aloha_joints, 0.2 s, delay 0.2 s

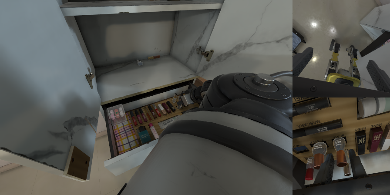R joints 88 138 -123 133 -137 38 42, 190 -500 876, 46 -24 -86, 46 89 0, 31. L joints 138 36 -101 89 -50 108 -119, 385 165 1270, 0 -2 -100, 9 -100 2, 110. Torso joints 437. Base. Head -50 45. Camera 92 -62 1313, 45 -54 -71, -77 -64 0
[2.409, 0.634, -1.757, 1.557, -0.881, 1.879, -2.080, 1.00, 1.532, 2.411, -2.154, 2.324, -2.390, 0.670, 0.730, 0.28, 0.437, 0.000, 0.000, 0.000, -0.874, 0.785]

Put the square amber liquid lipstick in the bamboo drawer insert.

[2.408, 0.634, -1.758, 1.559, -0.881, 1.876, -2.078, 1.00, 1.325, 2.427, -1.876, 2.405, -2.197, 0.684, 0.713, 0.64, 0.438, 0.000, 0.000, 0.000, -0.872, 0.785]
